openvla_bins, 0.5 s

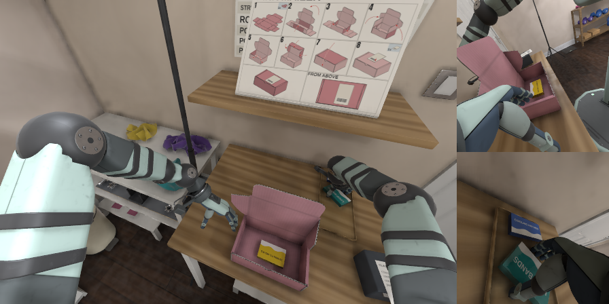R 480 180 780, -1 73 68, 93 -25 28, 72, tips 13 -3 104, 18 81 106, 4 81 106, -10 82 102. L -31 239 555, -2 93 38, -100 -4 3, 81, tips 13 11 103, 17 -89 104, 3 -89 105, -11 -90 102. Base. Head 0 42. Camera 1456, 0 -74 -67

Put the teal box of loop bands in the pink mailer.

128 128 128 128 128 128 183 128 136 128 128 122 128 128 122 128 128 120 128 128 128 128 128 128 128 255 128 128 128 128 128 128 128 128 128 128 128 128 128 128 128 128 128
